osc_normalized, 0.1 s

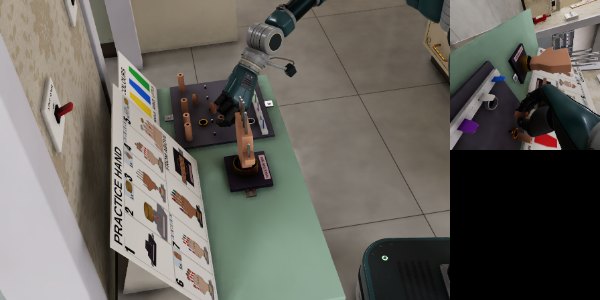R 614 -120 38, 62 0 -78, 0 100 0, 9, tips 15 36 124, 24 58 125, 6 61 125, -10 40 62, -21 40 56. Base. Camera 527 902 905, 6 -72 -69, -100 -3 -6

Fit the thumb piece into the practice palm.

[-0.098, -0.021, 0.109, 0.000, 0.000, 0.000, 1.00, 0.000, 0.000, 0.000, 0.000, 0.000, 0.000, 0.000, 0.000, 0.000, 0.000, 0.000, 0.000, 0.000, 0.000, 0.000, 0.000, 0.000, 0.000]
